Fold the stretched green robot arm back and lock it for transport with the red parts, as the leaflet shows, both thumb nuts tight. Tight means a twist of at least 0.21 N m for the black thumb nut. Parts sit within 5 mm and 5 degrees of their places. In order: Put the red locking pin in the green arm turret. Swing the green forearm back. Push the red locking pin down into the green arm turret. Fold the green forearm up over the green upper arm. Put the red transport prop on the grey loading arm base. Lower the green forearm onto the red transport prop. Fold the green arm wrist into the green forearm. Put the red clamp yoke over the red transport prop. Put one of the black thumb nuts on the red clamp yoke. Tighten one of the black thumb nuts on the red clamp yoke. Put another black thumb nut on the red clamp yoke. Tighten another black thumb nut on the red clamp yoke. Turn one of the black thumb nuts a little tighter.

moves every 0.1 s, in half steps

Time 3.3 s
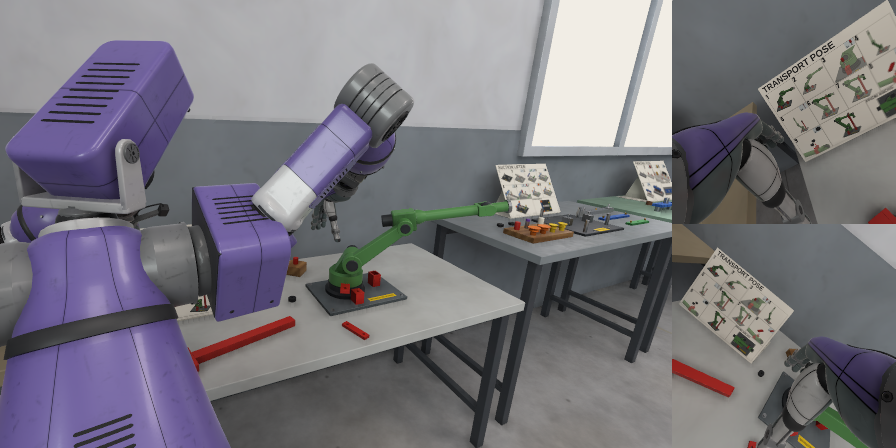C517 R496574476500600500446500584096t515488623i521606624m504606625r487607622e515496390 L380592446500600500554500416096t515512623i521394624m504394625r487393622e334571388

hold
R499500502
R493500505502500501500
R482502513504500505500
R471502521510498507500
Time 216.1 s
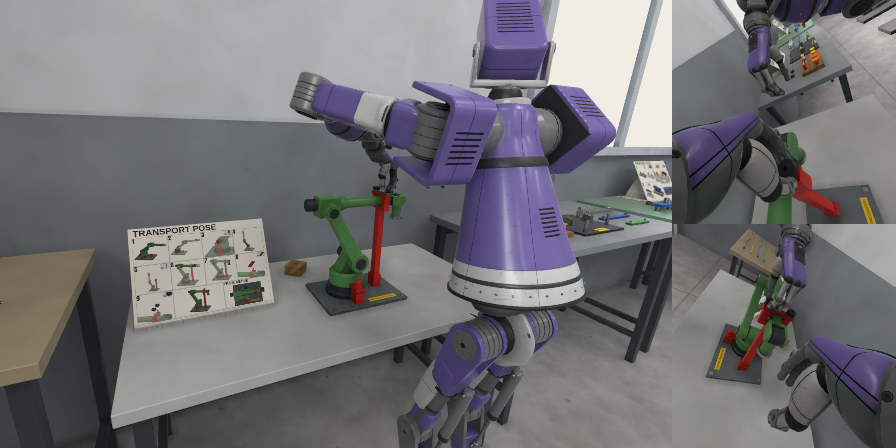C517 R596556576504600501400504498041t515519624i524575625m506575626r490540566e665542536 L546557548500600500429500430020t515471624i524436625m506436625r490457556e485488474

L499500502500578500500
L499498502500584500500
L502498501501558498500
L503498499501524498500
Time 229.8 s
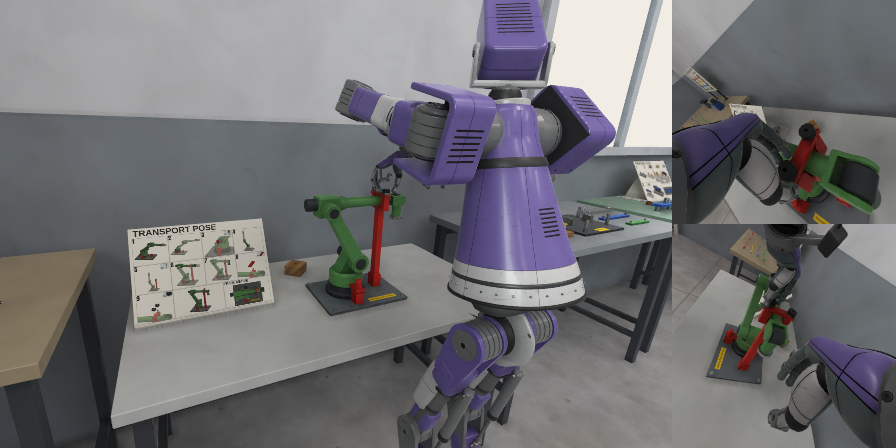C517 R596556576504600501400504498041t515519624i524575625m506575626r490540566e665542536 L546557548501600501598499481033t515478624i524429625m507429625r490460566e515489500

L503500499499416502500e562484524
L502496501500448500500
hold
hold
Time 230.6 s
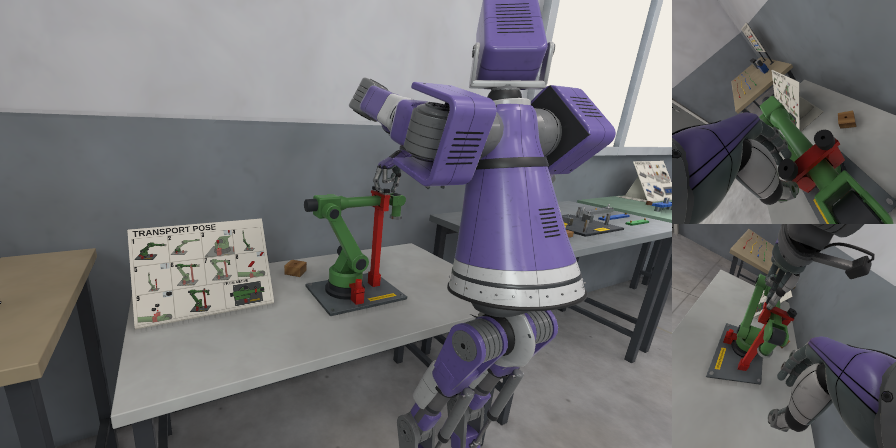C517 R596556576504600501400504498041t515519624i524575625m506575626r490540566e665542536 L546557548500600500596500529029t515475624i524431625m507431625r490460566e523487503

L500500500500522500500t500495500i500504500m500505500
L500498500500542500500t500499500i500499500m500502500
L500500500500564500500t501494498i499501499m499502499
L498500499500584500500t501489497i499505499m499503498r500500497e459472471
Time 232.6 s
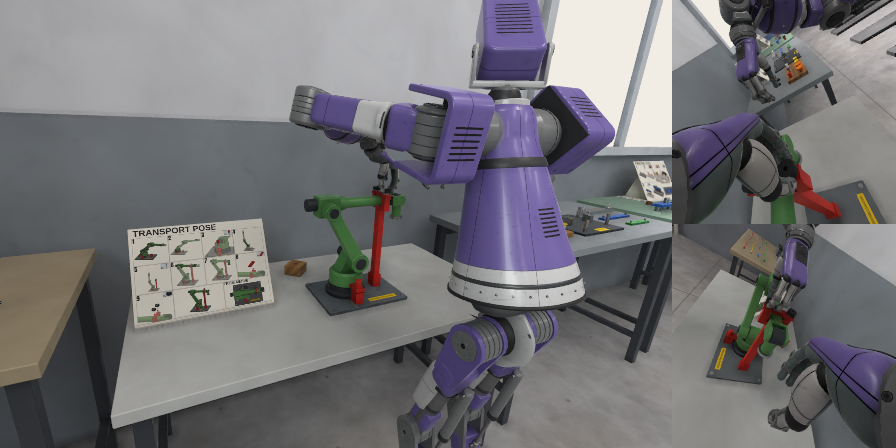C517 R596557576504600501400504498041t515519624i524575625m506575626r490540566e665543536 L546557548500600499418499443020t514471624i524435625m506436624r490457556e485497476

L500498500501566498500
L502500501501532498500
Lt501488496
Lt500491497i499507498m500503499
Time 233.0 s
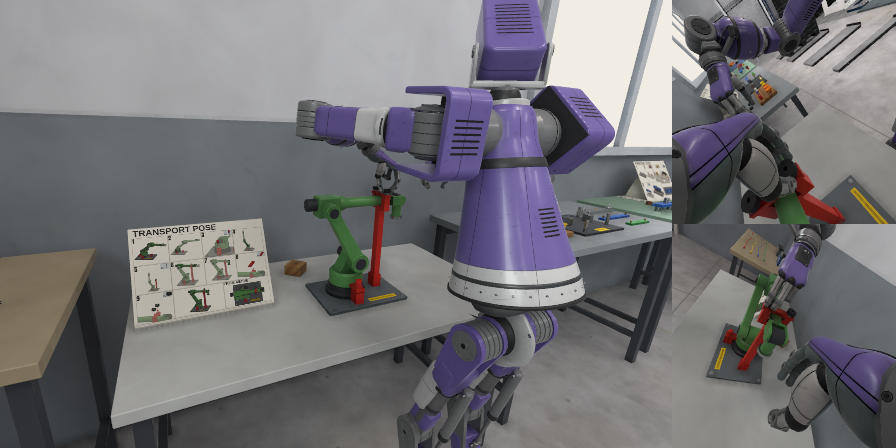C517 R596556576504600501400504498041t515519624i524575625m506575626r490540566e665542536 L546557548501600500405500470020t515470624i524435625m506436625r490457556e487502479

Lt500492498i499506498
L500498500t500496500i500502500m500501500
L500498500502496501500t500499500i500499500m500499500
L500498500500486500500t500501500i500499500
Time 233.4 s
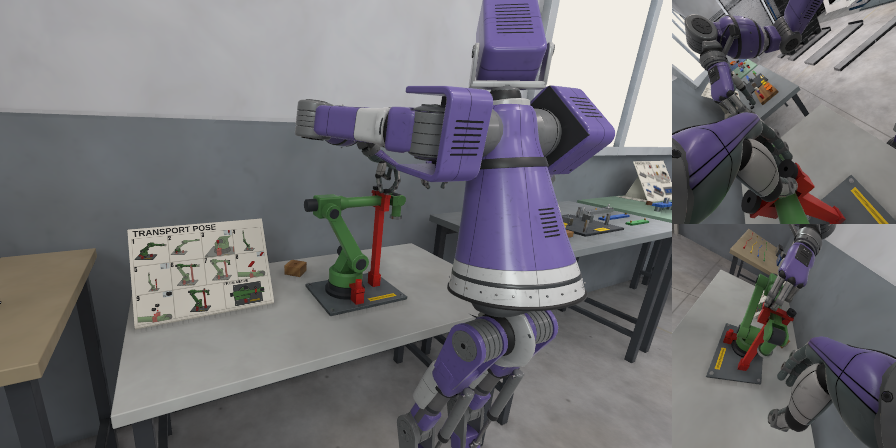C517 R596556576504600501400504498041t515519624i524575625m506575626r490540566e665542536 L546557548500600500405500467023t515472624i524433625m506435625r490457556e486502479

L500500500500476500500i500498500m500498500
L500500500500456500500t500502500i500498500m500498500
L498500499500434500500t500503500i500496500m500496500
L499500497500422500500i500498500m500497500
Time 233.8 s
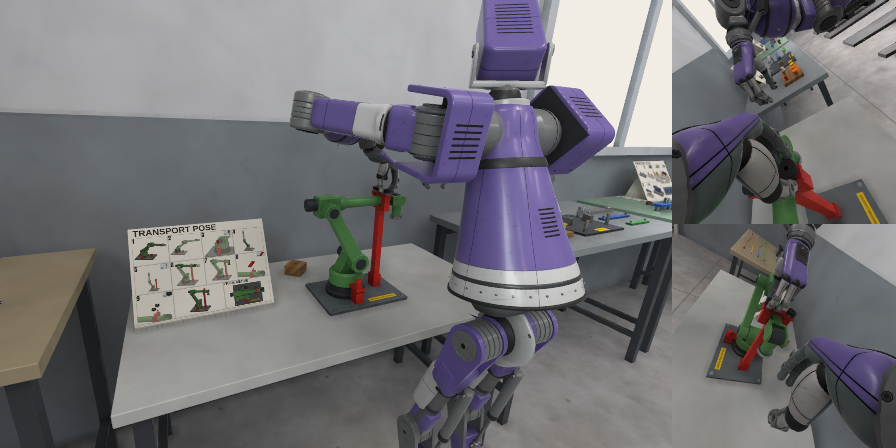C517 R596556576504600501400504498041t515519624i524575625m506575626r490540566e665542536 L545557548500600500423500436029t514475624i524430625m506431625r490457556e484497475

L501498498500424500500t500503500r500501502
L504498497500426500500t501502500m500499500r500501505
L503500499500422500500i500499500r500501505
L502500501500416500500m500499500r500501506
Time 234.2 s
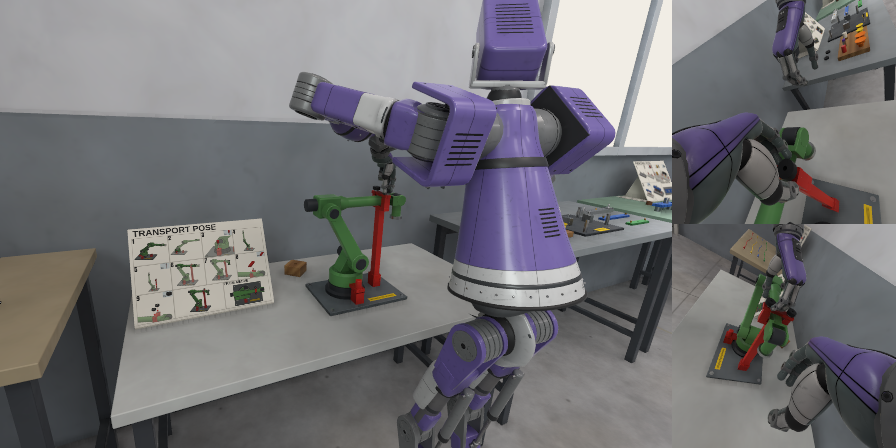C517 R596556576504600501400504498041t515519624i524575625m506575626r490540566e665542536 L546557547500600499460499408032t515477624i524430625m506430625r490458560e485488474

L501500503500410500500r500501505
L501498503502402501500r500501504
L501500503502392501500
L502500501500386500500e568498572
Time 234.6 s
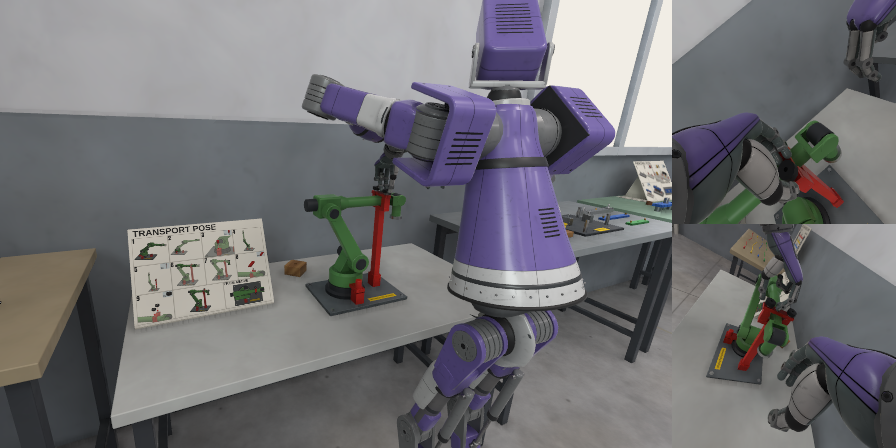C517 R596556576504600501400504498041t515519624i524575625m506575626r490540566e665542536 L546557548501600500537500407033t515477624i524429625m506429625r490460565e492488483

L500500500500382500500r500500501
L500498500499382502500e585504570
L500502500499384502500
L502500501497390501500e577516552
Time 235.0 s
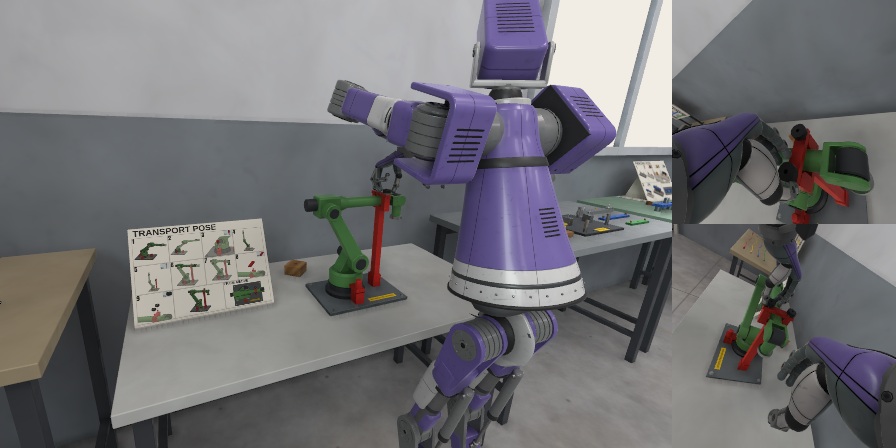C517 R596556576504600501400504498041t515519624i524575625m506575626r490540566e665542536 L546557548501600501594500465033t515477624i524429625m506429625r490460566e508489496

L501504498497396501500e572502543
L501500498497406501500e569484532
L503498499499418502500e559482522
L502496501500450500500
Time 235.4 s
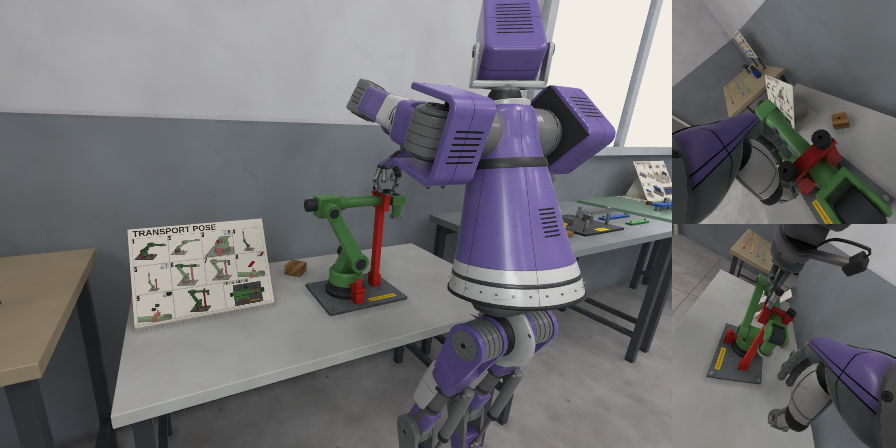C517 R596556576504600501400504498041t515519624i524575625m506575626r490540566e665542536 L546557548500600501596500528033t515477624i524429625m506429625r490460566e521488503

hold
hold
hold
Lt500497500i500503500m500502500
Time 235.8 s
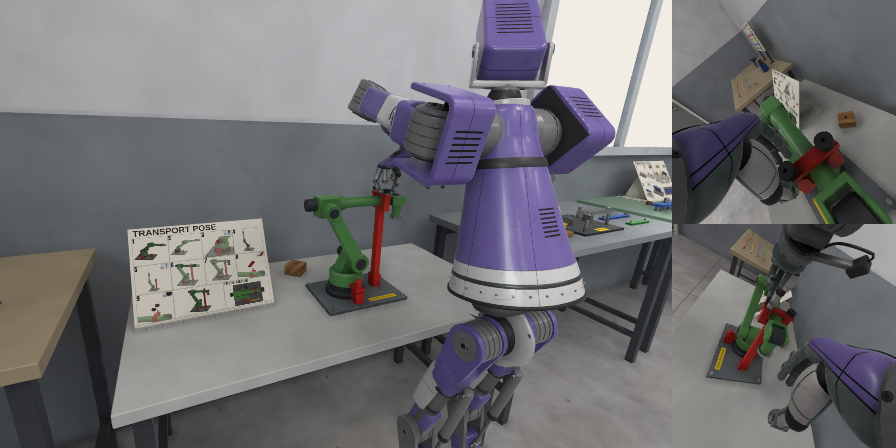C517 R596556576504600501400504498041t515519624i524575625m506575626r490540566e665542536 L546557548500600500595500530033t515477624i524429625m506429625r490460566e522488503

L500500500500504500500t500495500i500505500m500504500
L500500500500514500500i500505500m500504500
L500500500500524500500t500496500i500505500m500504500
L500500500500544500500t500501500i500505500m500504500
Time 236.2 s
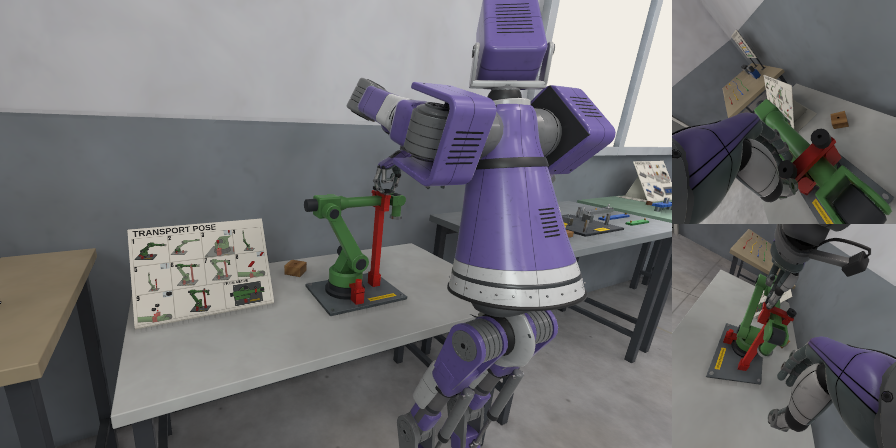C517 R596556576504600501400504498041t515519624i524575625m506575626r490540566e665542536 L546557548500600500598500518023t515473625i524435626m506434625r490460566e521487503

L498500499500562500500m500504500e474476482
L498500499500582500500t500494498i499502499m500501499r500500499
L501500498500596500500t501485496i499504498m500503498r500500497
L501500498500604500500t501480494i499507497m500505497e437476456
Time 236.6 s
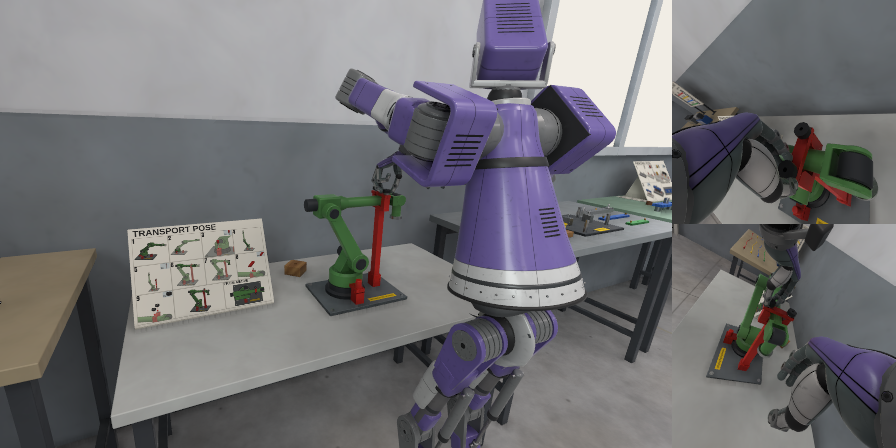C517 R596557576504600501400504498041t515519624i524575625m506575626r490540566e665542536 L546557548500600500591500458021t516471624i524435625m506435625r490460564e513483498

L498500499500612500500t500483496r500500497
L498500499500616500500t500485496i499509498m500507498r500500497e421488436
L499500497500616500500
L499500497499614497500r500500497e425506429
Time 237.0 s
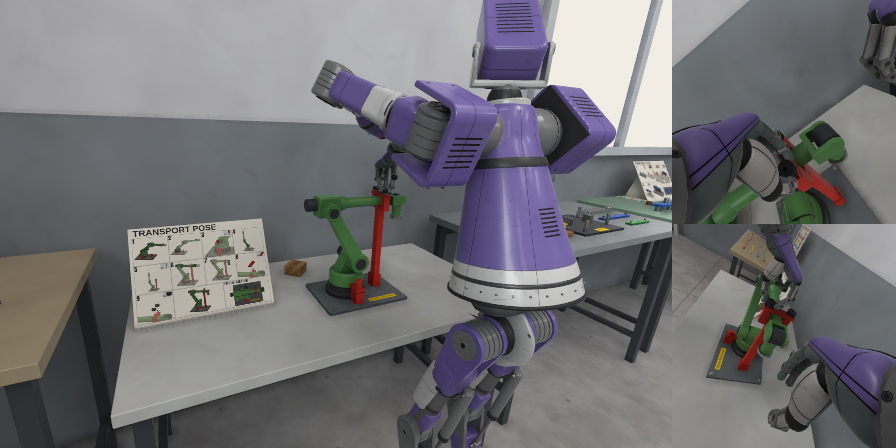C517 R596556576504600501400504498041t515519624i524575625m506575626r490540566e665542536 L546557547499600500531500405020t516470624i524435625m506435625r490460561e498480486

L498500499499612497500
L497500501501596498500r500499497e463498454
L499500502501580498500
L499500502499570497500
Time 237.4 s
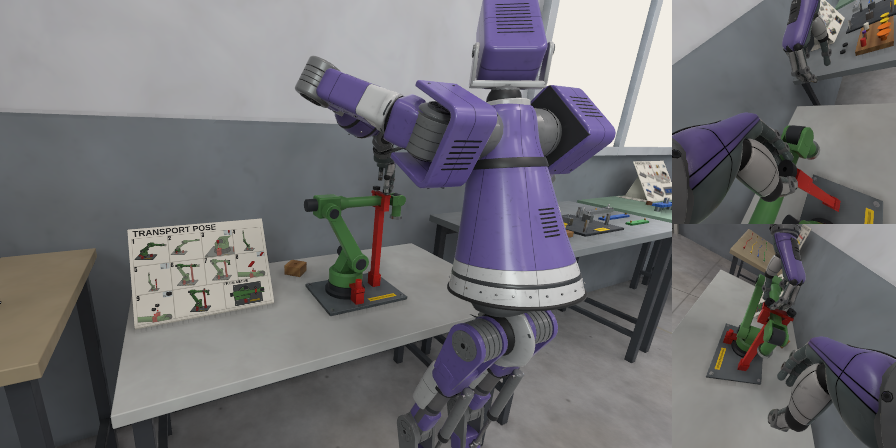C517 R596556576504600501400504498041t515519624i524575625m506575626r490540566e665542536 L546557547499600500467499406020t516470624i524436625m506435625r490459558e489480476

L498500504498566499500r500499498
L498500504500566500500e480544494
L499500502502564501500e474580498
L497500501500566500500e479592505
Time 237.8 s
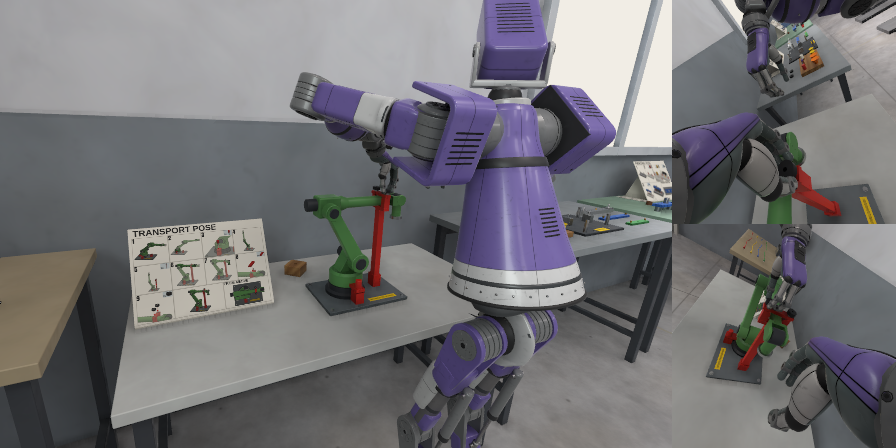C517 R596556576504600501400504498041t515519624i524575625m506575626r490540566e665542536 L546557548499600500428499431020t516471624i524436626m506435625r490458556e485488474

L497500501500576500500
L500500500501582498500t500487496i498508497r500499500
L502500501501556498500t500485495
L502500501500524500500
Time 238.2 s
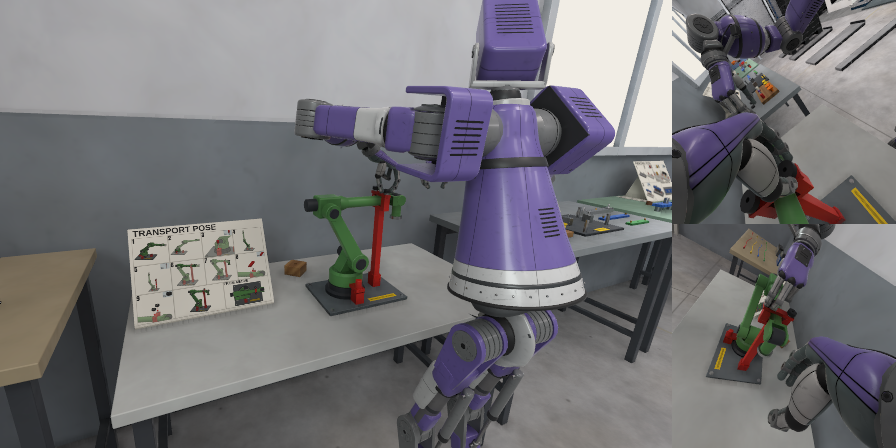C517 R596556576504600501400504498041t515519624i524575625m506575626r490540566e665542536 L546557548501600500405500469021t515471624i524436625m506435625r490457556e486502479

Lt500487496i499507498m500505498
Lt500490497i499506498m500504498
hold
Lt500493498i499504499m500503499
L500500500500498500500t500498500i500501500m500501500
L500500500500492500500t500501500i500499500m500499500
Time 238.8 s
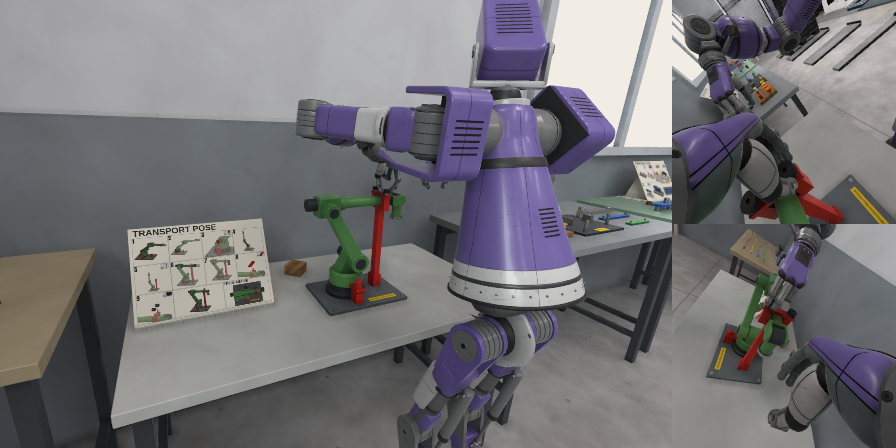C517 R596556576504600501400504498041t515519624i524575625m506575626r490540566e665542536 L546557548500600500405500469022t515472624i524435625m506434625r490457556e487502479

L500500500500484500500t500501500i500499500m500499500
L500500500500470500500t500501500i500498500m500498500
L500500500500446500500t500502500i500497500m500497500e486462475
L501500498500428500500t500503500i500496500m500497500
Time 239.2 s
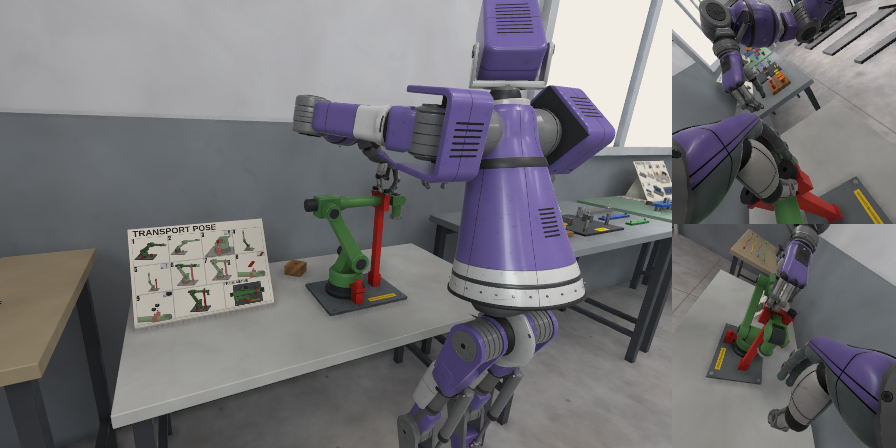C517 R596556576504600501400504498041t515519624i524575625m506575626r490540566e665542536 L546557548500600500411500454025t515473624i524434625m506433625r490457556e485498476

L501498498500424500500e503424481
L501500498500428500500r500501503
L501498498500430500500t500501500i500499500m500499500r500501505e510460498
L501502498498426499500r500501505
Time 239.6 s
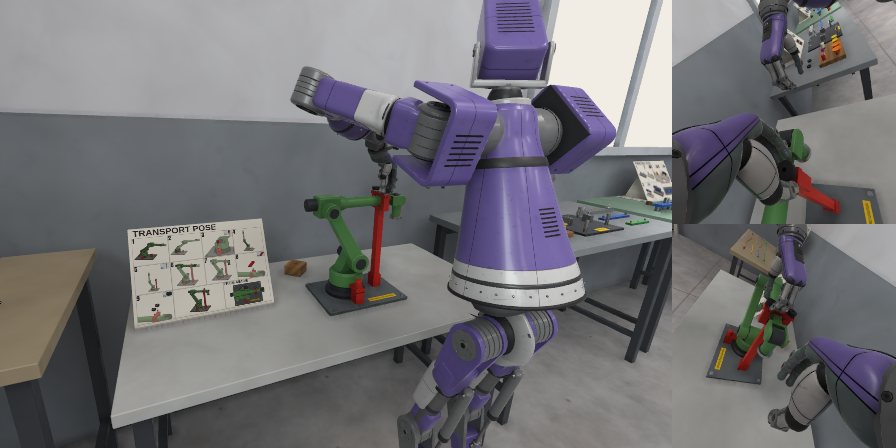C517 R596556576504600501400504498041t515519624i524575625m506575626r490540566e665542536 L546557547499600499452499413031t515476624i524430625m506430625r490458559e486485474

L500500500501420498500r500501505
L501496503503414499500t500501500r500501505
L501498503502404501500r500501504
L503500504499392502500e558494567
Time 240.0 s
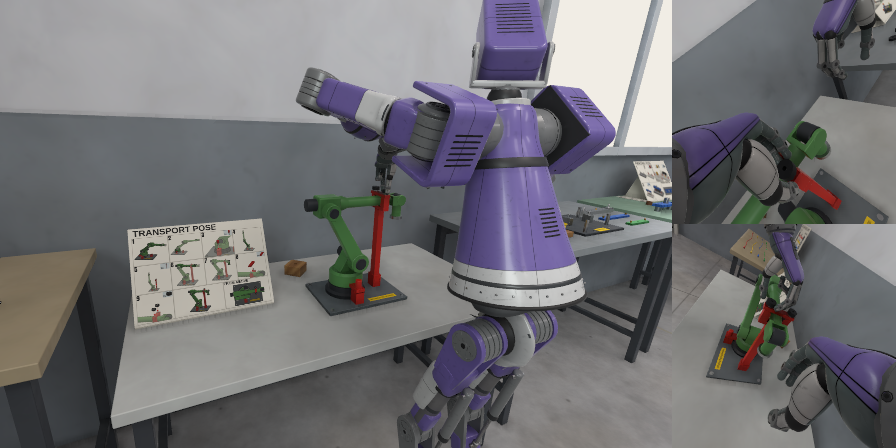C517 R596556576504600501400504498041t515519624i524575625m506575626r490540566e665542536 L546557547501600500511500401032t515477624i524430625m506429625r490459565e490485480

L504500502499386502500
L502500501499384502500e581500574
L500500500499382502500
L500500500499382502500e581516561
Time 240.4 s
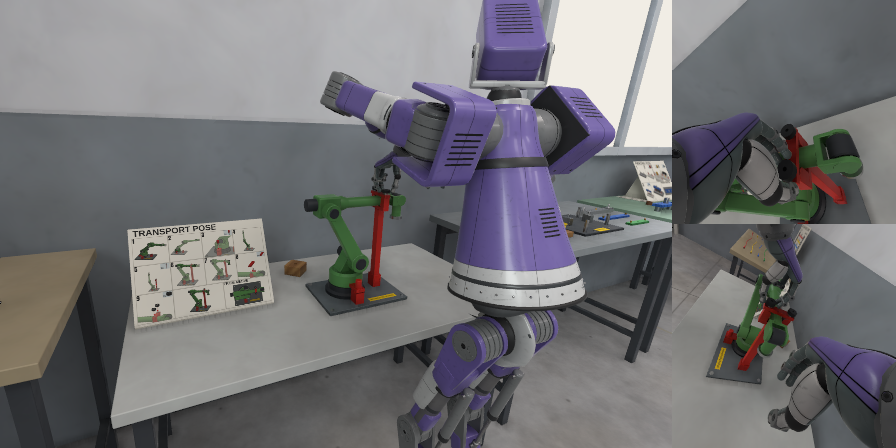C517 R596556576504600501400504498041t515519624i524575625m506575626r490540566e665542536 L546557548501600500581499441033t515477624i524430625m506429625r490459566e505486494

L501500498499390502500
L503500499499396502500e567518540
L503502499497406501500e561504530
L500500500497422501500e552494521
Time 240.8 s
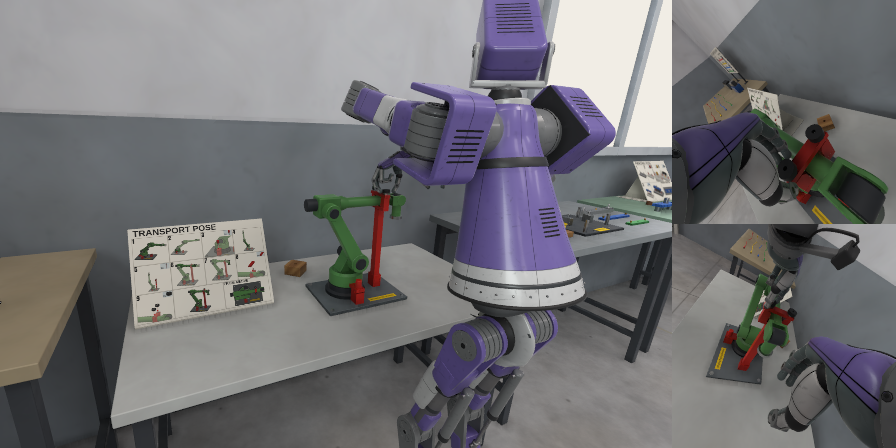C517 R596556576504600501400504498041t515519624i524575625m506575626r490540566e665542536 L546557548500600500599500510033t515477624i524430625m506429625r490459566e519488502

L500500500500454500500
L501500498500484500500
hold
hold
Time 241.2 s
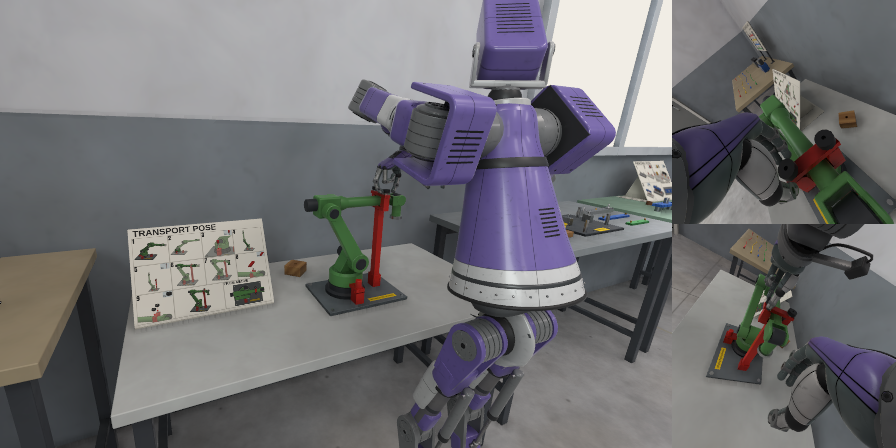C517 R596556576504600501400504498041t515519624i524575625m506575626r490540566e665542536 L546557548500600500595500531033t515477624i524430625m506429625r490459566e522488503

L502500501500502500500t500497500i500503500m500503500
L501500503500506500500t500496500i500505500m500504500
L500500500500514500500t500496500m500504500
L498500499500524500500t500496500i500505500m500504500
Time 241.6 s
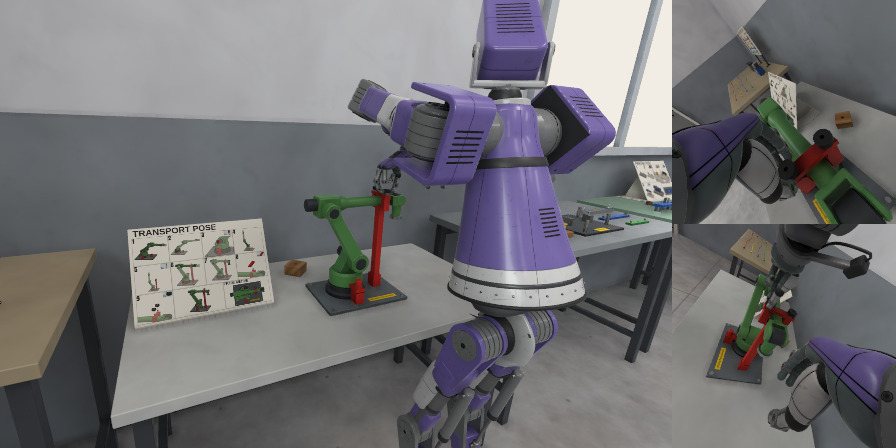C517 R596556576504600501400504498041t515519624i524575625m506575626r490540566e665542536 L546557548500600500597500524025t515474624i524434625m506433625r490459566e522488503

L500500500500542500500t500497500i500505500m500504500
L500500500500562500500t500501500i500501500m500499500e472476481
L500500500500582500500t501494499i499503499m500501499r500500499
L499500497500596500500t501487497i499505498m500504498r500500497
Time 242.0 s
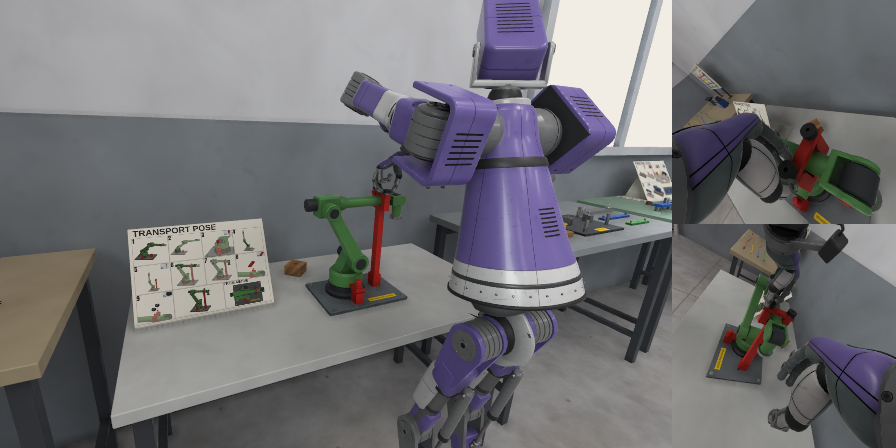C517 R596556576504600501400504498041t515519624i524575625m506575626r490540566e665542536 L546557548500600500599500485024t515473624i524435626m506435625r490459566e517484500

L499500497500606500500t501483495i499508497m500507497e434474454
L498500499500612500500r500500497
L498498499498614499500i499510498m500508498r500500497e420490437
L498498499499614497500
